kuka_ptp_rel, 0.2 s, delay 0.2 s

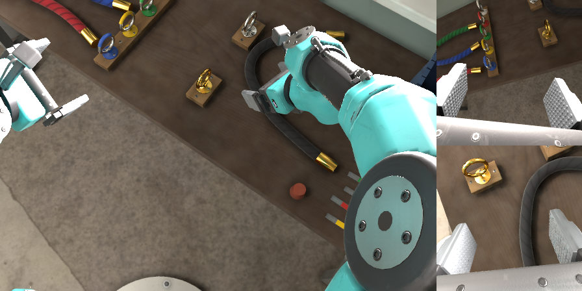R joints -9 44 95 33 24 96, 679 -86 904, 31 57 -76, 87 -49 -1, 89. L joints -10 8 140 21 -22 110, 495 232 1048, 81 -21 -55, -49 -75 -44, 94. Camera 276 -120 1623, 32 11 -94, 34 -94 1

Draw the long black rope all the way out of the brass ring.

R: PTP_REL {A1 -0.63, A2 -2.36, A3 1.79, A4 -1.00, A5 0.26, A6 1.61}
R: GRIP(94.0)
